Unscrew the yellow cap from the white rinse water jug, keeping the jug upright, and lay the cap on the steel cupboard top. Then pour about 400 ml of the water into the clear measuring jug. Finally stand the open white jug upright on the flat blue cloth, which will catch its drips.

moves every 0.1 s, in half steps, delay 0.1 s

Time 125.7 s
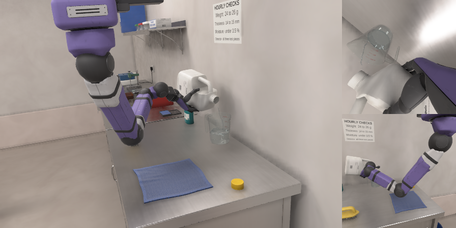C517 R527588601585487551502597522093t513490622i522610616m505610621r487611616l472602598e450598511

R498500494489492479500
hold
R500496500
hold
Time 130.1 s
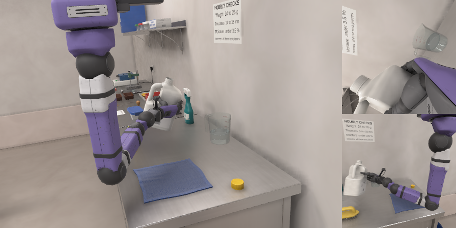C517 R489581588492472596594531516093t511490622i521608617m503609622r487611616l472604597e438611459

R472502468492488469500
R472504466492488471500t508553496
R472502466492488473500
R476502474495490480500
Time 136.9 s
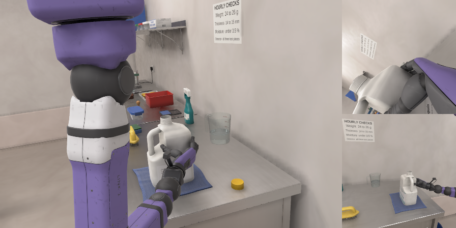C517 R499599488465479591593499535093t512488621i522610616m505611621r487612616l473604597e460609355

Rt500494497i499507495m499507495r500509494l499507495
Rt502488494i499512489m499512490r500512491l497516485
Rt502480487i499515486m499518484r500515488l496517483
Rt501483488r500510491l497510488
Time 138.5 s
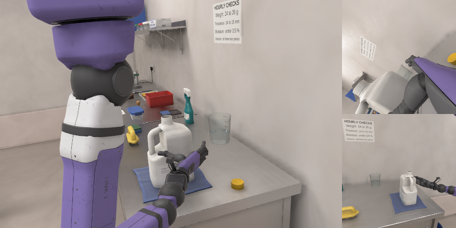C517 R502598477465480592594499535093t515463605i521630599m504632602r487632599l468624577e451607351

R536464452
R529470462
R520478473
R511486485
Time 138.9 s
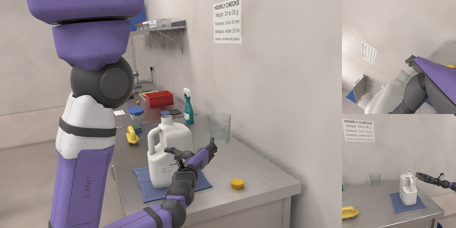C517 R509591467465480592594499535093t515463605i521630599m504632602r487632599l468624577e441606359

hold
hold
hold
hold
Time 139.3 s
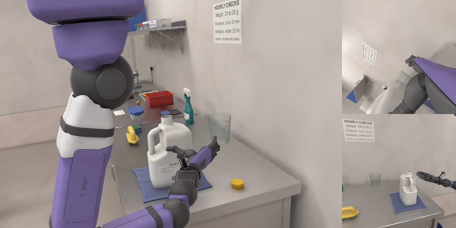C517 R510589466465480592593499536093t515463605i521630599m504632602r487632599l468624577e440606360

hold
R500502500
hold
hold
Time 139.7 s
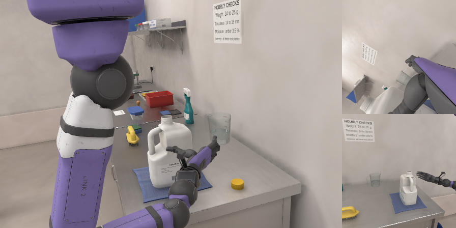C517 R510589466465480592593499536093t515463605i521630599m504632602r487632599l468624577e440606360

hold
hold
hold
hold
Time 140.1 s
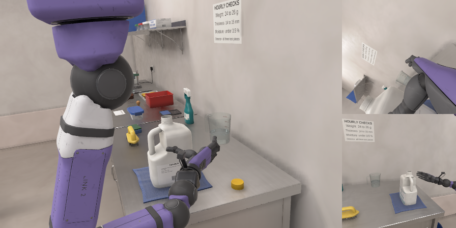C517 R510590466465480592593499536093t515463605i521630599m504632602r487632599l468624577e440606360

hold
hold
hold
hold
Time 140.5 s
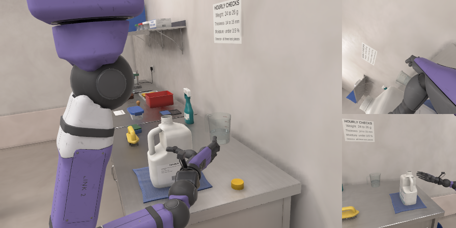C517 R510590466465480592593499536093t515463605i521630599m504632602r487632599l468624577e440606360

hold
hold
hold
hold
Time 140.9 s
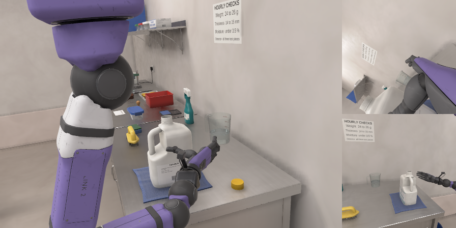C517 R510590466465480592593499536093t515463605i521630599m504632602r487632599l468624577e440606360

hold
hold
hold
hold
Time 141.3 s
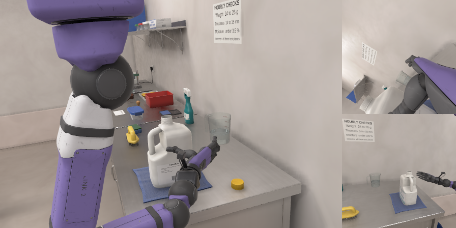C517 R510590466465480592593499536093t515463605i521630599m504632602r487632599l468624577e440606360

done
